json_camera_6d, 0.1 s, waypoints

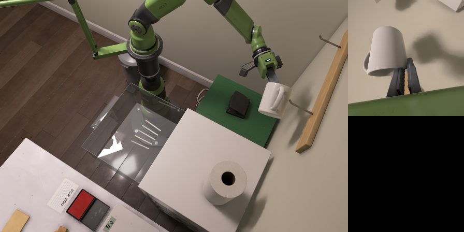R 349 -65 848, 31 93 -22, 28 13 95, 9. Camera 1225, -1 -41 -91
{"arm": {"position": [0.349, -0.065, 0.848], "rotation": [-0.909, 0.353, 0.223, 0.283, 0.130, 0.950], "gripper": 0.009}}

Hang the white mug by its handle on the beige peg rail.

{"arm": {"position": [0.362, -0.059, 0.843], "rotation": [-0.909, 0.355, 0.220, 0.281, 0.130, 0.951], "gripper": 0.000}}
